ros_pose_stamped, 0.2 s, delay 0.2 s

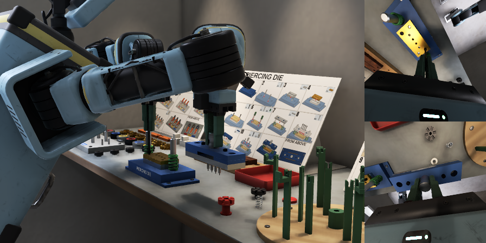R 436 -237 143, 1 0 -100, 8 -100 0, 24. L 402 73 133, 0 0 -100, -71 70 0, 4. Base. Camera -185 -1345 384, 43 89 -15, 90 -44 0
right_pose: {position: {x: 0.4361, y: -0.2368, z: 0.1427}, orientation: {x: 0.999, y: 0.039, z: 0.003, w: 0.001}}
right_gripper: {position: 0.0240}
left_pose: {position: {x: 0.4020, y: 0.0725, z: 0.1335}, orientation: {x: -0.388, y: 0.922, z: -0.001, w: 0.002}}
left_gripper: {position: 0.0044}
base: {forward: 0.0000, left: 0.0000, turn_left: 0.000}

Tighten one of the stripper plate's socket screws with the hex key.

right_pose: {position: {x: 0.4353, y: -0.2363, z: 0.1493}, orientation: {x: 0.999, y: 0.039, z: 0.004, w: 0.001}}
right_gripper: {position: 0.0003}
left_pose: {position: {x: 0.4023, y: 0.0726, z: 0.1298}, orientation: {x: -0.268, y: 0.964, z: -0.001, w: 0.002}}
left_gripper: {position: 0.0004}
base: {forward: -0.0002, left: 0.0000, turn_left: 0.000}
